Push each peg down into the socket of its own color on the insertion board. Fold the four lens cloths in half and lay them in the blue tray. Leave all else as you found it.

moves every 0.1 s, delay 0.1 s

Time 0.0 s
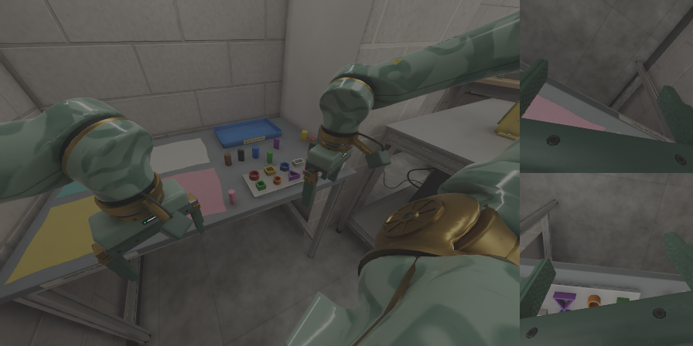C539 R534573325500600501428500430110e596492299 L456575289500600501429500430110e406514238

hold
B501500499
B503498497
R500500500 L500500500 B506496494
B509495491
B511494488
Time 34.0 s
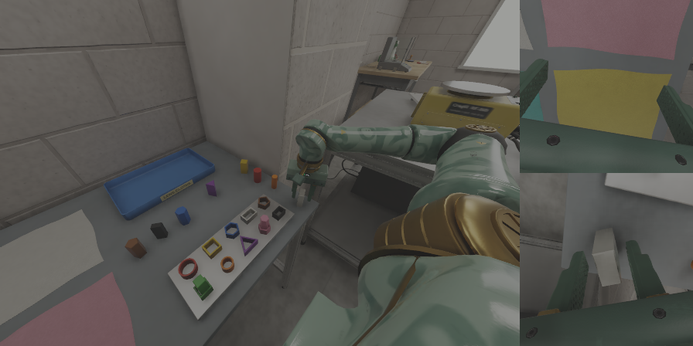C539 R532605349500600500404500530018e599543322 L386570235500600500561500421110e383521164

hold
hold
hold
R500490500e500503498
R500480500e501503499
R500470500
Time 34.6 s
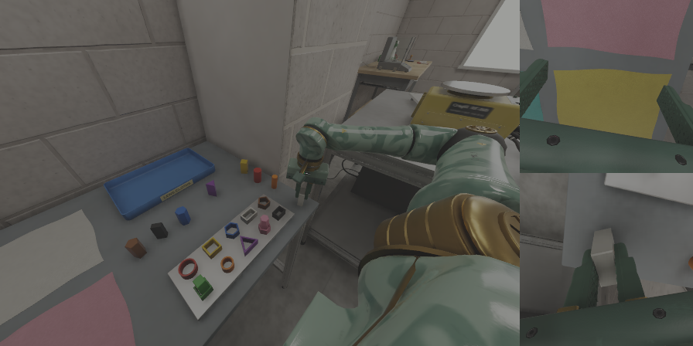C539 R532601349500600500404500530017e599543322 L386570235500600500561500421110e382521164

R500465499
R497462498500501499500
R493464497500502499500
R484472494500504500500
R474482490500507500500
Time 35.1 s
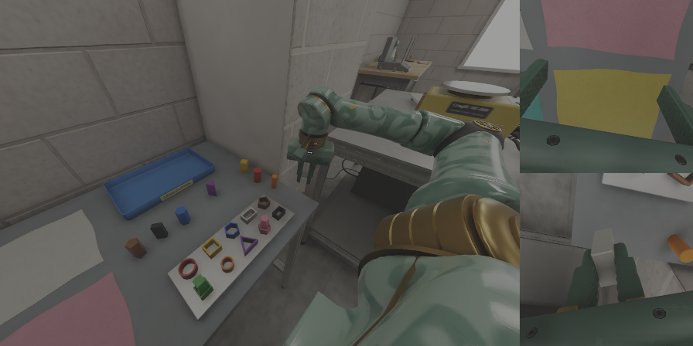C539 R528583347500600500406500533017e596540325 L386570235500600500561500421110e382521164

R466491486500510500500
R461497484500512500500
R459499483500512500500e467478521
R458500482499512501500e463479520
R458500482500512501500e462483518
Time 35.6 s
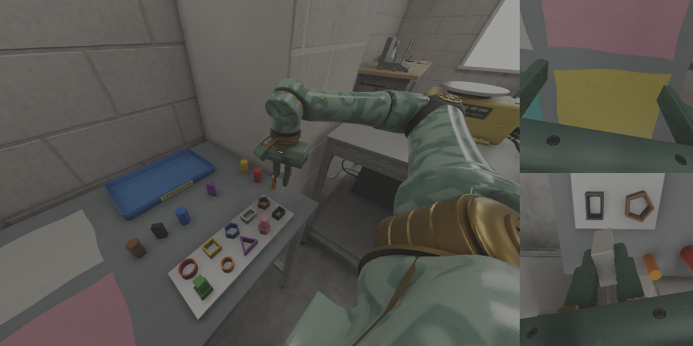C539 R508582340501600500414501551017e579530336 L386570236500600500561500421110e382521164

R459501483500512501500e460487516
R461503484500512501500e461489513
R465506485499510501500
R477514490500507501500
R489521495
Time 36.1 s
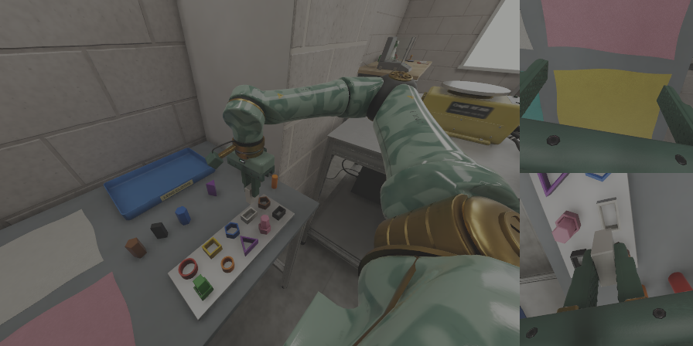C539 R490584332501600500425501566017e561525343 L386569235500600500561500421110e383521164

R497521498500501501500
R500516499
R500509500
hold
hold
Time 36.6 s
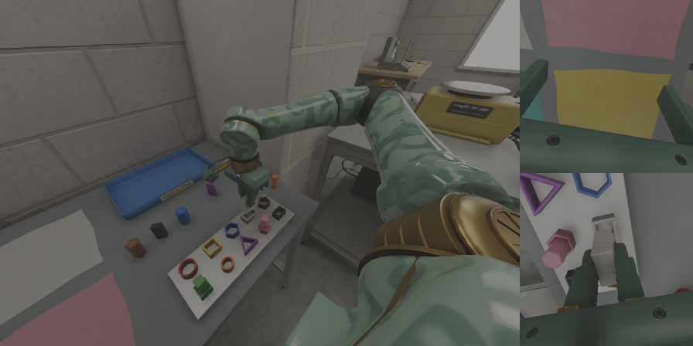C539 R489591331500600500426500567017e559528343 L386570235500600500561500421110e383521164

hold
R501500500
R501502500
R500504500
R500505499500500501500
R501506499
R501505500
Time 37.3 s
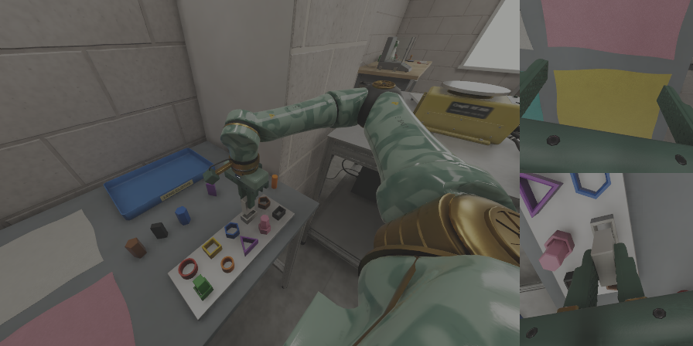C539 R489593331500600500426500567017e559529343 L386570235500600500561500421110e383521164

R500505500
R500505500
R500505499
R501505499
R501505499
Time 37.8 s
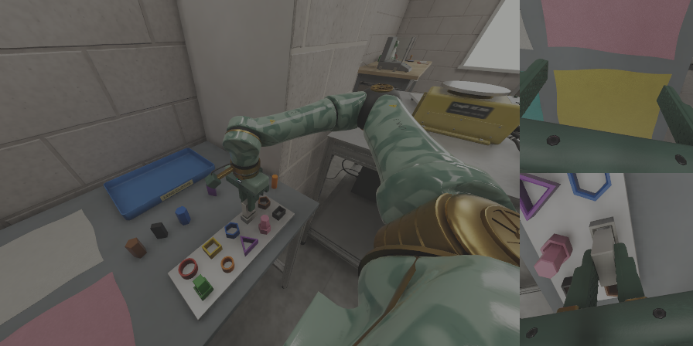C539 R489596331500600500426500567017e559530344 L386570235500600500561500421110e383521164

R501505500
R500505500
R500505500
R500505499
R500506499
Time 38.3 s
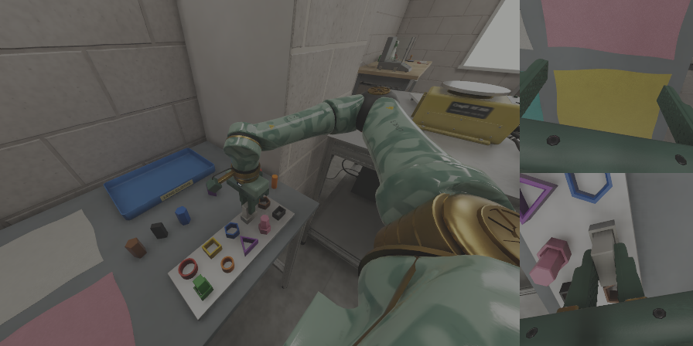C539 R489599331500600500426500567017e559531344 L386570235500600500561500421110e383521164

R501506500
R501505500
R500504500
R500505500
R500500500
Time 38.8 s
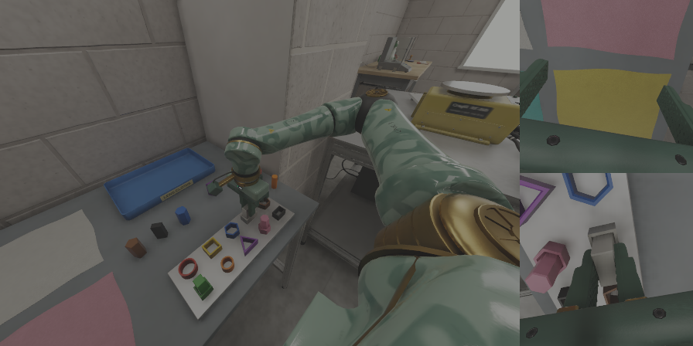C539 R489601332499600500426499567017e559533344 L386570235500600500561500421110e382521164

hold
hold
hold
hold
hold
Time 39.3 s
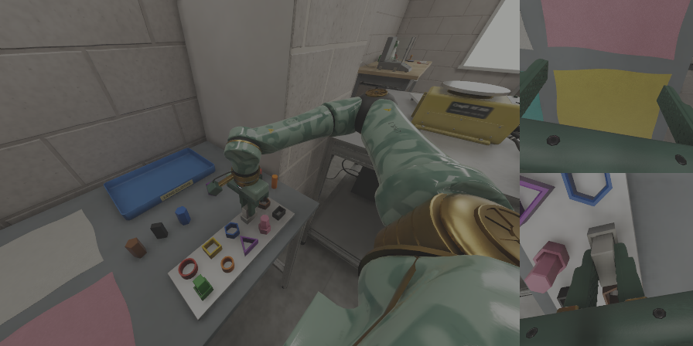C539 R489601331499600500426499567017e559532344 L386569235500600500561500421110e383521164

R501500500500500500517
hold
hold
hold
hold
